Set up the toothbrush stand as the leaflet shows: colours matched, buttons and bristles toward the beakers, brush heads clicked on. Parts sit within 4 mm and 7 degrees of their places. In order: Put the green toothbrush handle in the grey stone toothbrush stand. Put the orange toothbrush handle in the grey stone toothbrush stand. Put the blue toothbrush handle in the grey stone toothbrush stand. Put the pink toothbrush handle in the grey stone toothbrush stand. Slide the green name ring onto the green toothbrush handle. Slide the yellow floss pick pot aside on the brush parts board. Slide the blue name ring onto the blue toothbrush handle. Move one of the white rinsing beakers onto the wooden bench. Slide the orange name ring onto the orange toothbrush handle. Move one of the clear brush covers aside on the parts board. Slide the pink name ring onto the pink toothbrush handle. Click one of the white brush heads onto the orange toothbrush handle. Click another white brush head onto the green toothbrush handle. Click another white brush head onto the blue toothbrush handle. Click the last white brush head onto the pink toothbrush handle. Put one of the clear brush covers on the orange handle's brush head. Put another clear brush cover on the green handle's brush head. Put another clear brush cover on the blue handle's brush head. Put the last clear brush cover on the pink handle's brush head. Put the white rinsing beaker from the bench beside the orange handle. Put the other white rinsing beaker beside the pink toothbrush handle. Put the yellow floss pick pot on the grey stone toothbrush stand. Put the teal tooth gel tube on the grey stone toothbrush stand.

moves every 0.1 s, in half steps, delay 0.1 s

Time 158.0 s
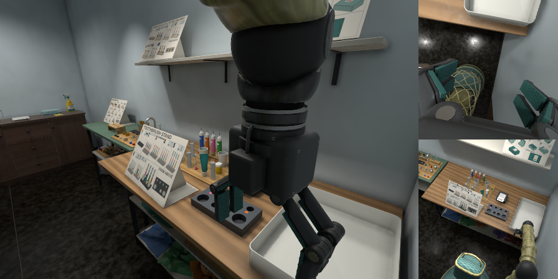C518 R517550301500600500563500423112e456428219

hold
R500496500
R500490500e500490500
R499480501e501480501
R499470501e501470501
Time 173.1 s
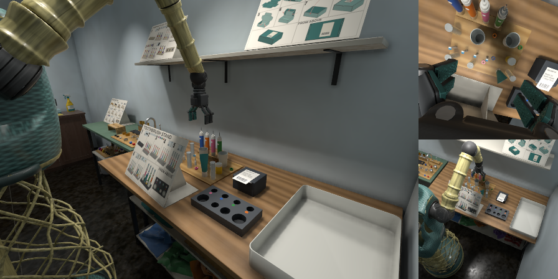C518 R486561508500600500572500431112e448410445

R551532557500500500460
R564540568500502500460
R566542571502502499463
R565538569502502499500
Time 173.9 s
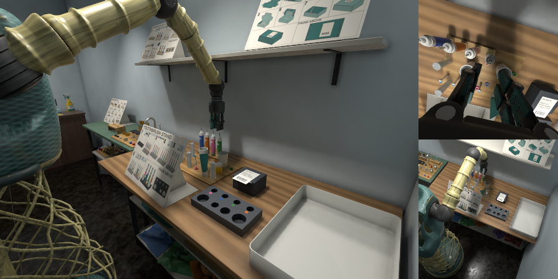C518 R510576534499600500571501429037e459440460

R509504513
hold
R500498500
hold
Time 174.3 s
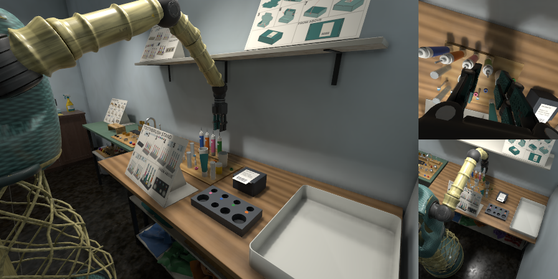C518 R512577537500600500571501429037e459442461

R500504500
R499522498
R497544499
R498566501
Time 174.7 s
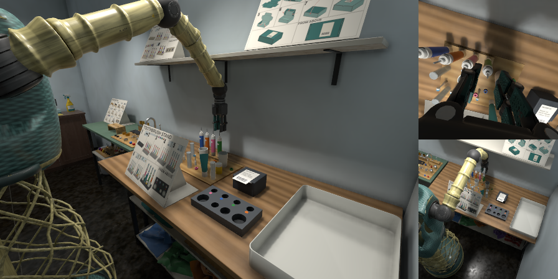C518 R512582536500600500571501429037e460446462

R500580500
R500572500
R500554500
R497534499
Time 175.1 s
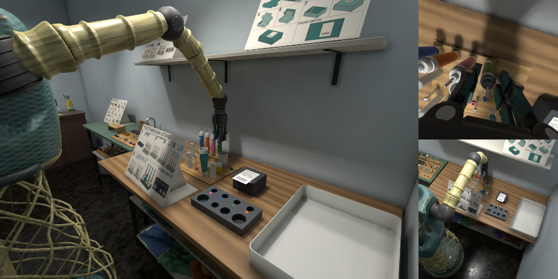C518 R512597537499600500571501429037e462457465

R497522499
R500510500
Re503502498
hold
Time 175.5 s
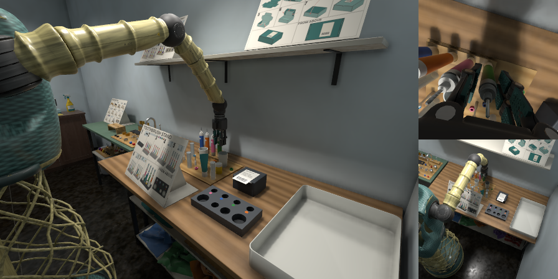C518 R512601537500600500571501429037e463459465

R497498499500502500463
hold
hold
hold
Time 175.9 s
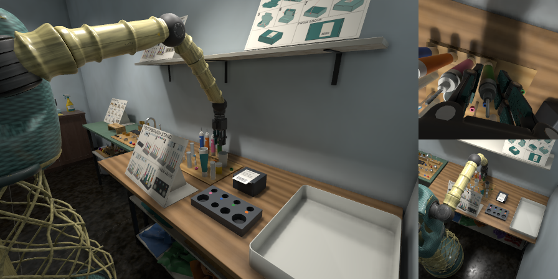C518 R512601537500600500570501429026e462459466

hold
hold
R500472500
R501444497
